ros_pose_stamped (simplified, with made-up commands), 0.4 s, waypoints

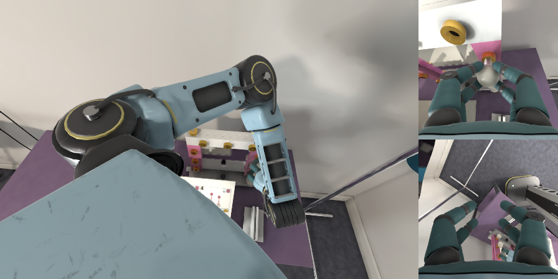R 464 -262 1120, -1 0 -100, -100 9 1, 39, tips 18 -27 131, 19 28 131, -19 27 131, -19 -27 131. L 404 161 962, 48 64 -60, 71 -69 -16, 13, tips 19 14 131, 19 -15 130, -19 -16 131, -19 16 130. Base. Head 52 56. Camera 98 54 1541, 34 44 -83, 79 -61 0
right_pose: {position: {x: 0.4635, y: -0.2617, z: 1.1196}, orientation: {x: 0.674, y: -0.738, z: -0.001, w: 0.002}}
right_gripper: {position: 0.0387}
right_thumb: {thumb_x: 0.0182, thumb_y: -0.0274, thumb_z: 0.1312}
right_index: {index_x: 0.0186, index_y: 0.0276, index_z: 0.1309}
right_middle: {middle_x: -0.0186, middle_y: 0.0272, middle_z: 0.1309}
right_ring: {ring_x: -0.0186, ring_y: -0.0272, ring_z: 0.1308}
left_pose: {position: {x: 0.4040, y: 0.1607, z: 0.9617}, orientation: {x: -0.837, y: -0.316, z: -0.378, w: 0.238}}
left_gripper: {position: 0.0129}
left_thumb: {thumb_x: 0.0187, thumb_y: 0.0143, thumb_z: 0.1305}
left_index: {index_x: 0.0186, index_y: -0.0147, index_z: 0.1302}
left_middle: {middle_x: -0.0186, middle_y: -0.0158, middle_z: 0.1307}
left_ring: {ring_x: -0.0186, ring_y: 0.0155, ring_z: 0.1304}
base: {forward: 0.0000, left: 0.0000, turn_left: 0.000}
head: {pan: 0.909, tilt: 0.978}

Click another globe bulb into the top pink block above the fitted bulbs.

right_pose: {position: {x: 0.4634, y: -0.2615, z: 1.1197}, orientation: {x: 0.674, y: -0.738, z: -0.001, w: 0.003}}
right_thumb: {thumb_x: 0.0180, thumb_y: -0.0275, thumb_z: 0.1312}
right_index: {index_x: 0.0186, index_y: 0.0273, index_z: 0.1309}
right_middle: {middle_x: -0.0186, middle_y: 0.0275, middle_z: 0.1310}
right_ring: {ring_x: -0.0186, ring_y: -0.0275, ring_z: 0.1309}
left_pose: {position: {x: 0.4118, y: 0.1673, z: 0.9617}, orientation: {x: -0.837, y: -0.322, z: -0.375, w: 0.237}}
left_gripper: {position: 0.0000}
left_thumb: {thumb_x: 0.0188, thumb_y: -0.0088, thumb_z: 0.1185}
left_index: {index_x: 0.0196, index_y: 0.0174, index_z: 0.1101}
left_middle: {middle_x: -0.0176, middle_y: 0.0183, middle_z: 0.1107}
left_ring: {ring_x: -0.0186, ring_y: -0.0185, ring_z: 0.1094}
base: {forward: 0.0004, left: 0.0005, turn_left: 0.001}
head: {pan: 0.906, tilt: 0.978}
